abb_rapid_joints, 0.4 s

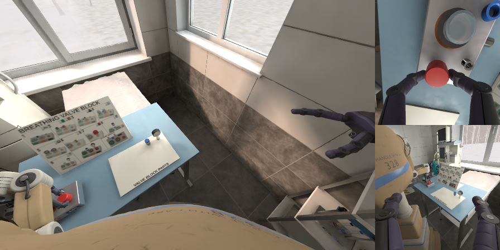R joints 20 78 -8 100 -70 66 132, 301 -304 470, -1 98 -19, 99 -2 -12, 126, tips 0 -74 146, 0 74 147. L joints -7 14 43 93 63 -107 131, 141 568 84, 0 -1 -100, 57 82 -1, 35, tips 0 25 145, 0 -26 146. Torso joints 755. Base. Camera 88 4 729, 62 4 -78, 7 -100 0
T_ROB_R: MoveAbsJ [20.3,78.1,-8.0,99.9,-69.8,66.0,131.9], vmax, fine, tool0;
T_ROB_R: g_MoveTo 126.1;
T_ROB_R: Set_thumb [0.0,-74.4,146.1];
T_ROB_R: Set_index [0.0,73.6,146.7];
T_ROB_L: MoveAbsJ [-6.6,13.9,42.7,93.1,62.8,-106.9,131.1], vmax, fine, tool0;
T_ROB_L: g_MoveTo 34.6;
T_ROB_L: Set_thumb [0.0,25.0,145.3];
T_ROB_L: Set_index [0.0,-26.1,146.1];
Set_torso [755.4];
Set_base [0.0,0.0,0.0];

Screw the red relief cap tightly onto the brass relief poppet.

T_ROB_R: MoveAbsJ [20.2,78.1,-7.9,100.0,-69.8,66.0,131.9], vmax, fine, tool0;
T_ROB_L: MoveAbsJ [-5.0,9.0,50.2,96.6,44.0,-104.0,89.7], vmax, fine, tool0;
T_ROB_L: g_MoveTo 19.6;
T_ROB_L: Set_thumb [0.0,7.3,139.3];
T_ROB_L: Set_index [0.0,0.8,136.4];
